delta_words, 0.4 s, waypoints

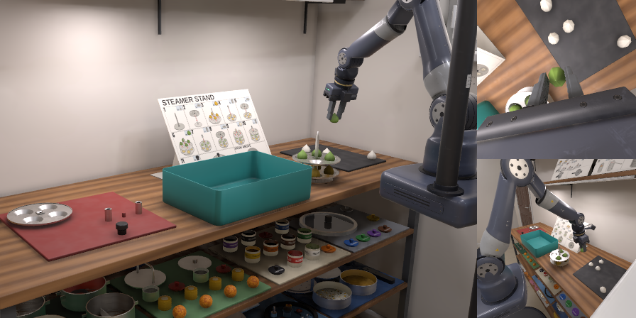R 354 352 1972, -13 95 29, 91 0 40, 29. Base. Camera 543, 1 26 97, 100 -3 0

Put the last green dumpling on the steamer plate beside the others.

R left 27 up 14 near 143 cw 2 close 1 B500500500
